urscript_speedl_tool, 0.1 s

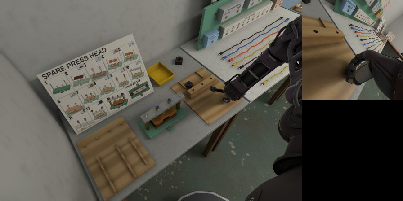R 319 722 512, 0 100 1, 53 -1 85, 27, tips 13 20 104, 20 58 105, 5 60 105, -8 34 52, -17 33 47. Base. Camera 741, -5 81 58, 100 6 0

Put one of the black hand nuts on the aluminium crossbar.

speedl(in_tool([0.000, 0.000, 0.000, 0.00, 0.00, 0.00]), a=5)
rq_move(218)
set_thumb([0.000, 0.000, 0.000])
set_index([0.000, 0.000, 0.000])
set_middle([0.000, 0.000, 0.000])
set_ring([0.001, -0.001, -0.013])
set_little([0.000, 0.000, 0.000])
set_base([0.000, 0.000, 0.00])
